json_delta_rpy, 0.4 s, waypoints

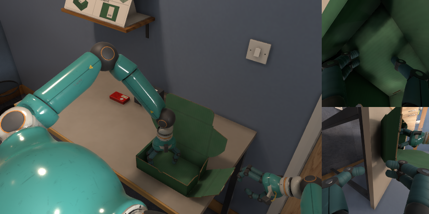R 536 -265 70, -5 83 -56, -5 56 83, 42, tips 0 -30 129, 12 29 131, -12 29 131. L 470 39 19, -1 1 -100, 75 -66 -1, 72, tips 0 45 145, 12 -44 146, -12 -44 146. Base. Camera -128 -407 871, 63 49 -61, 63 -78 2

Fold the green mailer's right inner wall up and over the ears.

{"right": {"position": {"x": 1.4, "y": 27.4, "z": -17.8}, "rotation": {"roll": 1.5, "pitch": 0.4, "yaw": 0.0}, "grip": 0.34, "thumb": {"thumb_x": 0.0, "thumb_y": -0.3, "thumb_z": 0.2}, "index": {"index_x": 0.0, "index_y": 0.1, "index_z": -0.1}, "middle": {"middle_x": 0.0, "middle_y": 0.1, "middle_z": -0.1}}, "left": {"position": {"x": -0.6, "y": 0.9, "z": -15.0}, "rotation": {"roll": -0.3, "pitch": -0.2, "yaw": 0.0}, "grip": 0.46, "thumb": {"thumb_x": 0.0, "thumb_y": -1.7, "thumb_z": 0.6}, "index": {"index_x": 0.0, "index_y": 6.3, "index_z": 0.5}, "middle": {"middle_x": 0.0, "middle_y": 5.9, "middle_z": 1.2}}, "base": {"forward": -0.1, "left": 0.1, "turn_left": 0.0}}
